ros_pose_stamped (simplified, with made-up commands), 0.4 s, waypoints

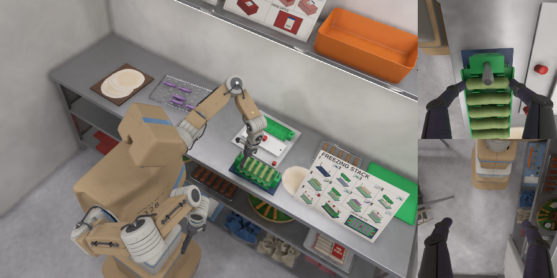R 283 -33 241, 0 0 -100, 0 100 0, 126, tips 0 -74 146, 0 74 147. L 256 513 74, 0 0 -100, 0 100 0, 76, tips 0 47 146, 0 -45 147. Base. Camera 485 -448 1414, -27 56 -78, 84 53 9
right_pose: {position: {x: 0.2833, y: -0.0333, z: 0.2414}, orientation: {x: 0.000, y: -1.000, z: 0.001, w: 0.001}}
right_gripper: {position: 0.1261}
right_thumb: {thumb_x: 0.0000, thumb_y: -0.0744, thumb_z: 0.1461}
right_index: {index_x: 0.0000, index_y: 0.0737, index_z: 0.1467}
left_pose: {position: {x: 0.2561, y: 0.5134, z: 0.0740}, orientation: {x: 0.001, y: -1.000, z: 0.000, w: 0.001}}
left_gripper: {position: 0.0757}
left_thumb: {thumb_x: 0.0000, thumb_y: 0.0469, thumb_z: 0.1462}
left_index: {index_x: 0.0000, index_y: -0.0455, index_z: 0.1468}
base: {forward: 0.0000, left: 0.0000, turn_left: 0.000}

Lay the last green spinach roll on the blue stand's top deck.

right_pose: {position: {x: 0.2835, y: -0.0330, z: 0.2413}, orientation: {x: 0.000, y: -1.000, z: 0.002, w: 0.001}}
left_pose: {position: {x: 0.2561, y: 0.5144, z: 0.0751}, orientation: {x: 0.001, y: -1.000, z: -0.001, w: 0.000}}
left_gripper: {position: 0.0851}
left_thumb: {thumb_x: 0.0000, thumb_y: 0.0525, thumb_z: 0.1462}
left_index: {index_x: 0.0000, index_y: -0.0513, index_z: 0.1468}
base: {forward: 0.0001, left: 0.0000, turn_left: 0.000}
